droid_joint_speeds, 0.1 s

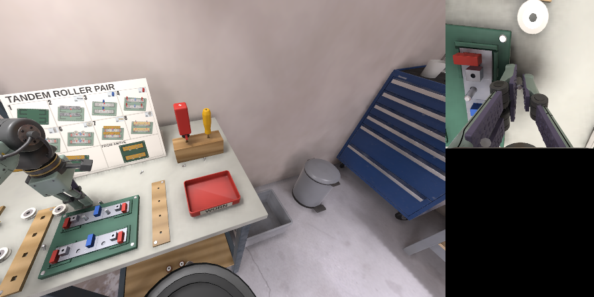R joints -90 100 81 104 -102 -96 -111, 615 294 35, 0 0 -100, 99 10 0, 7. Torso joints 601. Base. Head -18 43. Camera 235 -26 486, 70 -23 -68, -31 -95 0

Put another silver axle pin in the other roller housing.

[-0.01, 0.15, -0.09, -0.06, -0.16, -0.06, 0.03, 1.00, 0.001, 0.000, 0.000, 0.00, 0.00, 0.00]
